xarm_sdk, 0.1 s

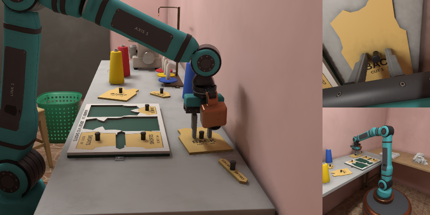R 663 -92 23, 0 0 -100, 100 9 0, 36. Camera 515 -1068 430, 2 95 -32, 100 -2 2
arm.set_servo_cartesian([663.4, -92.0, 23.4, 179.9, 0.1, 95.0])
arm.set_gripper_position(276)

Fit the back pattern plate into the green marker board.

arm.set_servo_cartesian([663.1, -91.2, 23.0, 179.9, 0.1, 95.0])
arm.set_gripper_position(0)
